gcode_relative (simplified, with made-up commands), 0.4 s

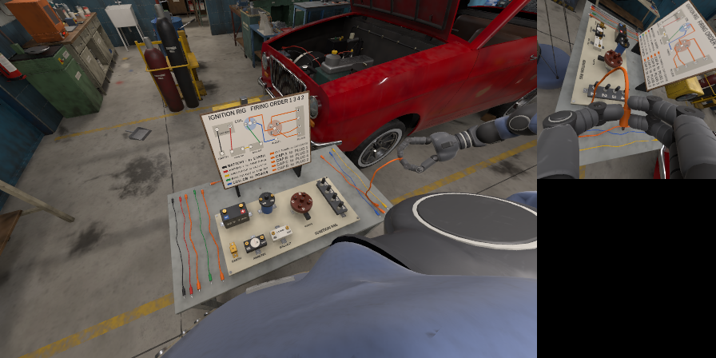R 364 -765 1178, 46 62 -63, 86 -16 48, 4, tips 0 -15 157, 15 10 160, -15 13 159. Base. Camera 118 -44 1725, 56 -26 -79, -43 -90 -1

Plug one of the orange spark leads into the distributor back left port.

G91 G1 X21.0 Y95.4 Z-52.2 A10.1 B2.9 C4.4 S0.0
